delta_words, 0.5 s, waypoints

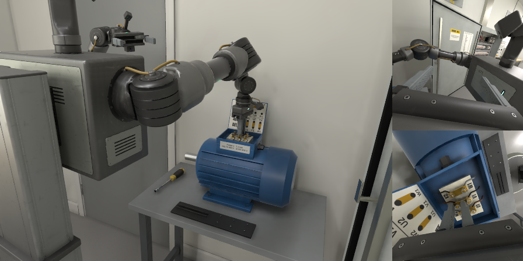R 206 398 1123, 0 100 1, -61 0 -79, 15. L -208 28 1011, 53 7 -85, -85 6 -52, 110. Base. Camera 701, 1 33 94, 100 -2 0

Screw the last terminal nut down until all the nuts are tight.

R right 0 cw 3 close 15 L right 0 B500500500
